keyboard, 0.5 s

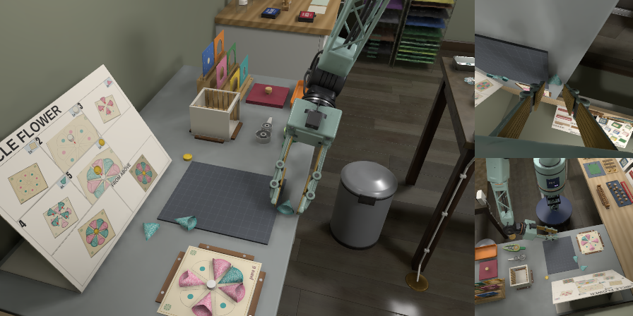R 124 633 645, -32 52 -79, 95 13 -30, 50. Camera 666, 0 62 78, 100 -1 0

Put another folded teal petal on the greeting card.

> r3 x17
